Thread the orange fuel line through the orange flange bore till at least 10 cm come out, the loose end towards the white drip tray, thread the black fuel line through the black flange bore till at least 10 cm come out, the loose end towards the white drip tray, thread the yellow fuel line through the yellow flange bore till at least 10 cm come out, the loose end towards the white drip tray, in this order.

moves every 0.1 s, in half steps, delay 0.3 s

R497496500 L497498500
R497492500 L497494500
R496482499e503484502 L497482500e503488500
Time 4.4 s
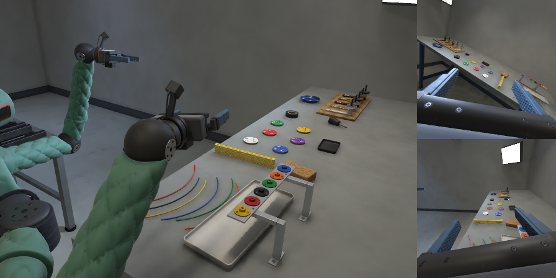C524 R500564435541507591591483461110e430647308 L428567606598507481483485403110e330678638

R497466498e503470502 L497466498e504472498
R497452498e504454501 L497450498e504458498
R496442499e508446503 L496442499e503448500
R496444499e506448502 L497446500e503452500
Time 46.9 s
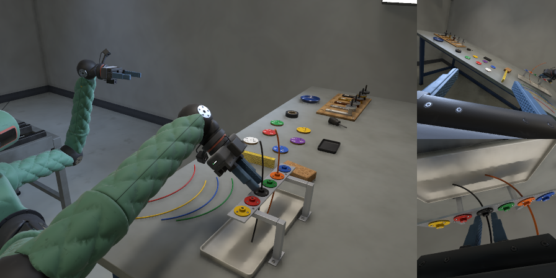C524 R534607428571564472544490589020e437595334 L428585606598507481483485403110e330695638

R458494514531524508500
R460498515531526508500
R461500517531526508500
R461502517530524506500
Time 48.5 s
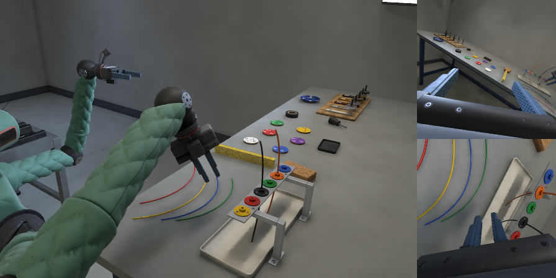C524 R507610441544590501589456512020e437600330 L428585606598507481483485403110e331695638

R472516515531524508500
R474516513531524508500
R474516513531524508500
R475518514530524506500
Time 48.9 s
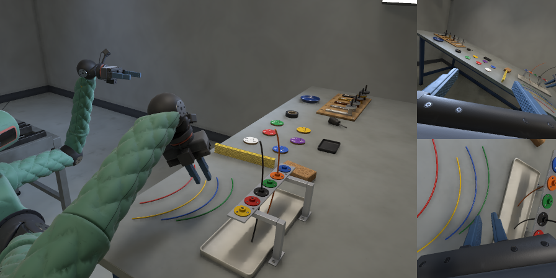C524 R501614444541590513591461487020e435605326 L428585606598507481483485403110e331696638

R475518514530524506500
R476520513531524508500
R477518511531524508500
R479522512533526506500
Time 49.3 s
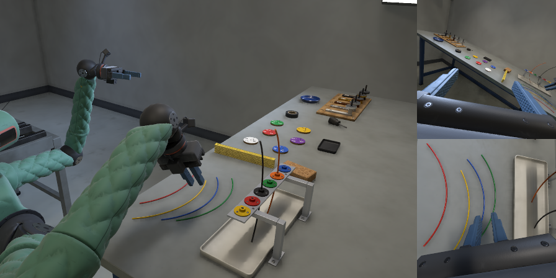C524 R497618447540588526588471463020e432610322 L428585606598507481483485403110e331696638

R479522512530524506500
R479522512530524506500
R481520509525520506500
R485516507519516504500
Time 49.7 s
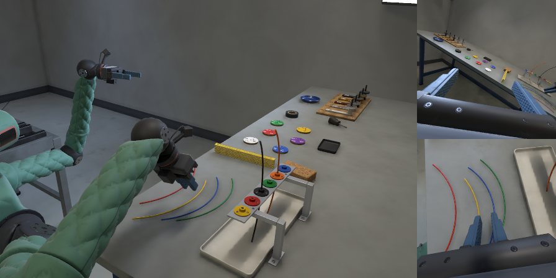C524 R493623449542583538581485443020e427616318 L428585606598507481483485403110e331696638

R490510503515510503500
hold
R497498500503502500500
R497496500
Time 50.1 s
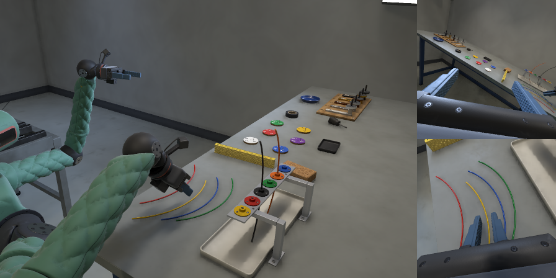C524 R490628451544577545573499431020e422620314 L428585606598507481483485403110e331696638

hold
R498500499
R497514500
R496528502498502499500
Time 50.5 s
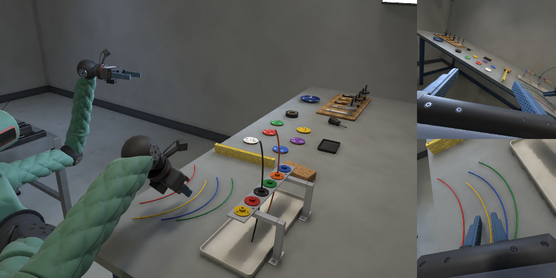C524 R490628451545576546572500430020e420621313 L428585606598507481483485403110e331696638

R496534502
R497532500
R498524499
R498514499
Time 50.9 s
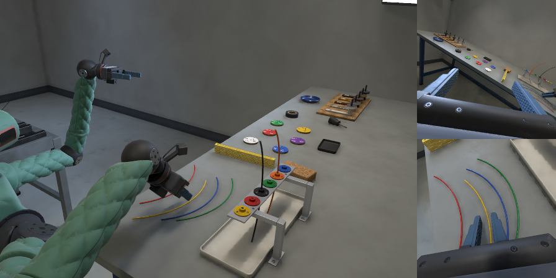C524 R489632452545577546571500430020e420621313 L428585606598507481483485403110e331696638

R496506499
hold
hold
R497500500499500502480
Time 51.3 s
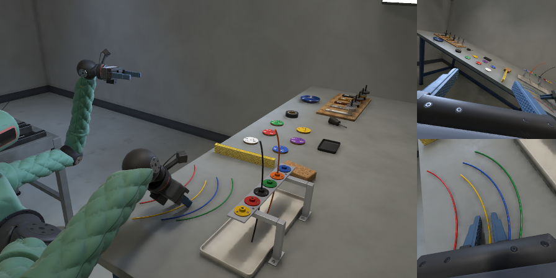C524 R490637452545577546571500430020e419622312 L428585606598507481483485403110e331696638

hold
hold
hold
hold
hold
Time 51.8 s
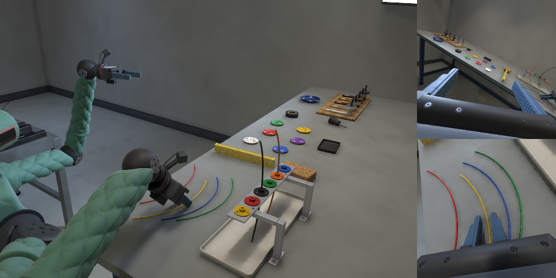C524 R490637452545577545571500429011e419622313 L428585606598507481483485403110e331696638

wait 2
R495478504
R489456509
R476442520
R466446530
R459460537
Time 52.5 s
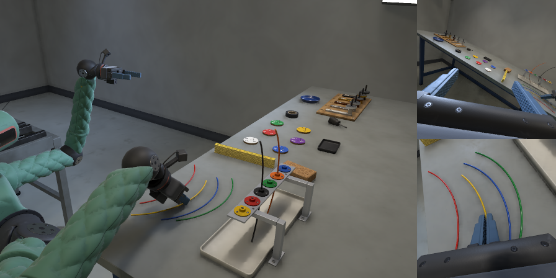C524 R489634452545577545571500430003e419622313 L428585606598507481483485403110e331696638

R462478537
R474490523
R489492509
R496486499
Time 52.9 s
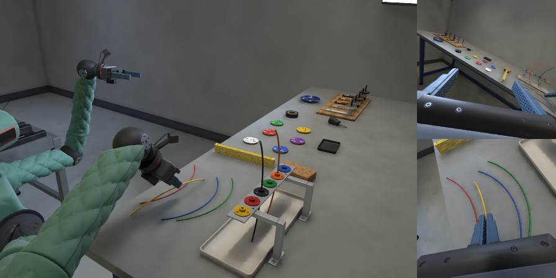C524 R483626459545577545571499429003e422615316 L428585606598507481483485403110e331696638

R498480499
R500470497494502498500
R502458494487502498500
R504438488478504497500
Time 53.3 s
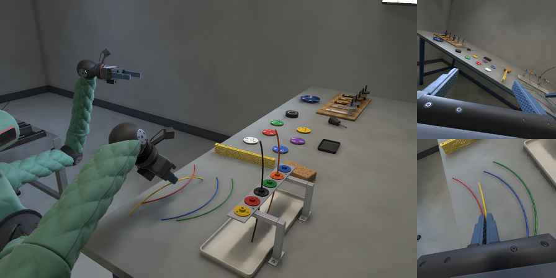C524 R481624461545577545571500430003e424613318 L428585606598507481483485403110e331695638

R510420480472504497500e523442541
R515408469465504497500e521434547
R523412460463504500500e529444545
R526414450461504499500e525450545
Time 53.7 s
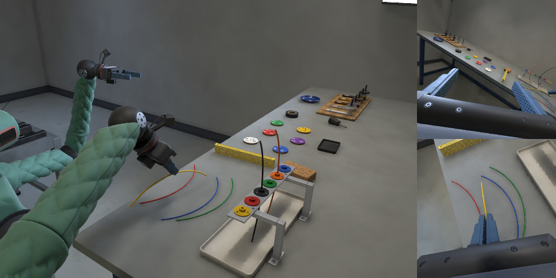C524 R482614459547581536569491429003e423605321 L428585606598507481483485403110e330696638

R531420443460502501500e511450540
R534426436462500502500
R536426430460500504500
R538432426460498504500
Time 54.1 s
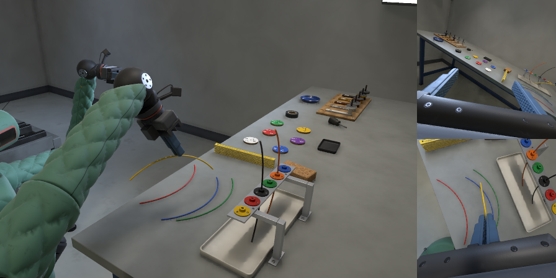C524 R487597450547587513568473432003e427595329 L428585606598507481483485403110e331695638

R541440426460496504500
R543444423460494504500 L498498499
R542450420461494507500e477458528
R541456419463492508500e474460526
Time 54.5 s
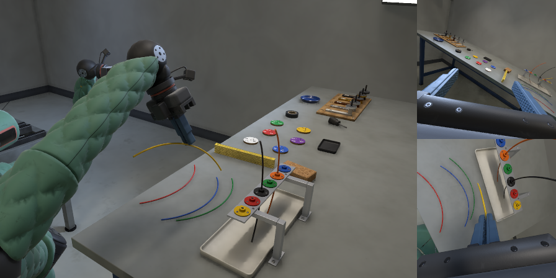C524 R493584438545589492570460441003e424585335 L428585606598507481483485403110e330695638

R541460419461490509500
R540472423464490509500
R539482427467490508500
R530492440471490509500e497490508
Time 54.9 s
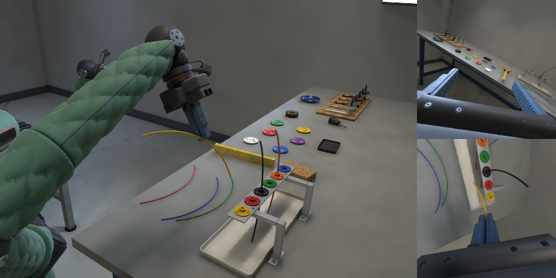C524 R503573420541586469576449459003e419578340 L428585606598507481483485403110e331695638

R522498452477492508500e494490508
R513502468484494506500e495492507
R508504479488494503500
R504504488
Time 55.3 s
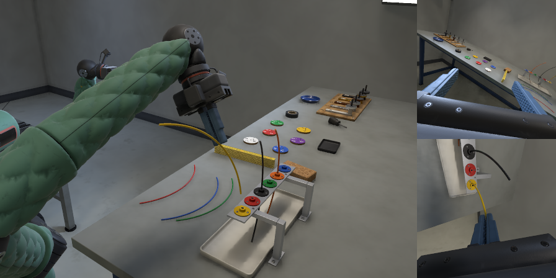C524 R511571407537580454582448476003e418576341 L428585606598507481483485403110e331695638

R500502493496498502500
hold
hold
hold
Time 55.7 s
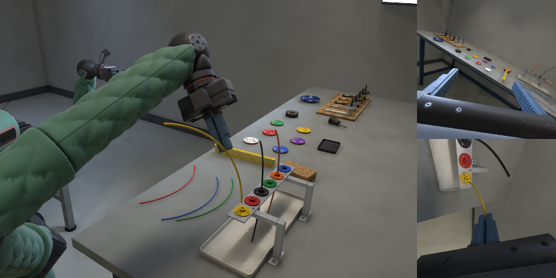C524 R513572403537578449584448482003e417576341 L428585606598507481483485403110e330695638

hold
hold
hold
hold
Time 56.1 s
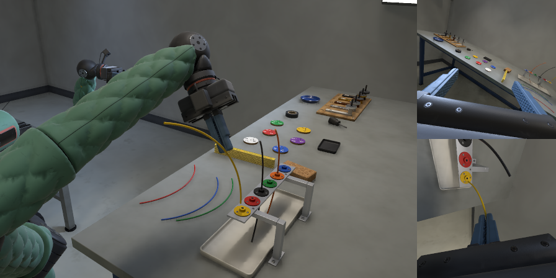C524 R513572403536578449584449483003e417576341 L428585606598507481483485403110e331695638

hold
hold
hold
hold
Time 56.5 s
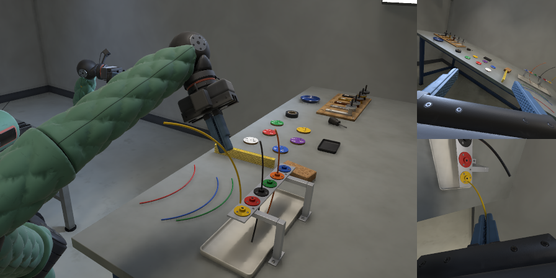C524 R513572403536578449584449483003e417576341 L428585606598507481483485403110e331695638

hold
hold
hold
R498498499
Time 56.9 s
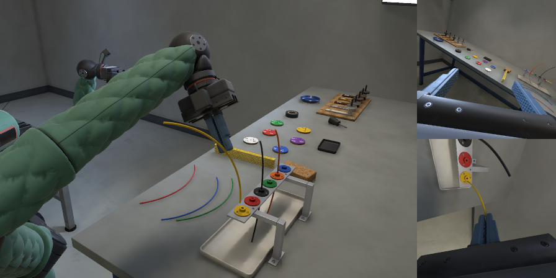C524 R513572403536578449584449483003e417576341 L428585606598507481483485403110e331695638

R500500500
R502502501
R502504501
R502504501
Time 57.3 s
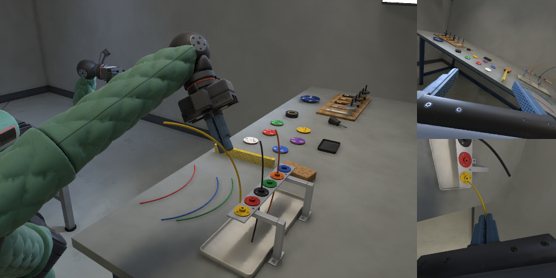C524 R513572403536578449584449483003e417576341 L428585606598507481483485403110e331695638

R502504501
R500502500
R500502500
hold
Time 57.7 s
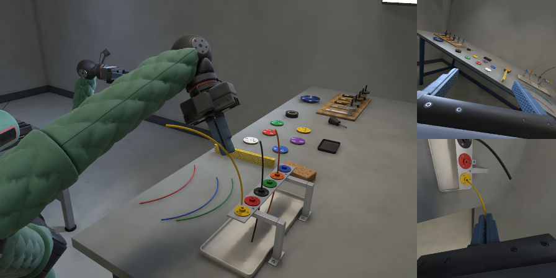C524 R514574403536578449584449483003e418576341 L428585606598507481483485403110e331695638

hold
R496496499
hold
hold
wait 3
